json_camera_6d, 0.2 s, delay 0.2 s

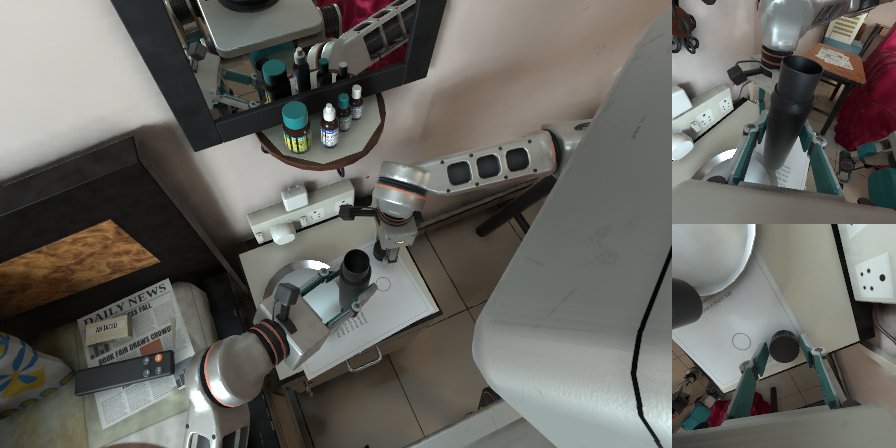R 107 53 850, 1 43 90, -17 -89 43, 55. L 32 98 671, 67 -37 65, 68 66 -32, 50. Camera 816, 0 -43 -90
{"right": {"position": [0.107, 0.053, 0.850], "rotation": [-0.985, 0.156, -0.066, -0.170, -0.888, 0.427], "gripper": 0.055}, "left": {"position": [0.032, 0.098, 0.671], "rotation": [0.311, -0.652, -0.692, 0.677, 0.663, -0.320], "gripper": 0.050}}

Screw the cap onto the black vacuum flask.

{"right": {"position": [0.107, 0.053, 0.848], "rotation": [-0.986, 0.156, -0.066, -0.169, -0.889, 0.426], "gripper": 0.035}, "left": {"position": [0.032, 0.098, 0.671], "rotation": [0.311, -0.652, -0.692, 0.677, 0.663, -0.320], "gripper": 0.040}}
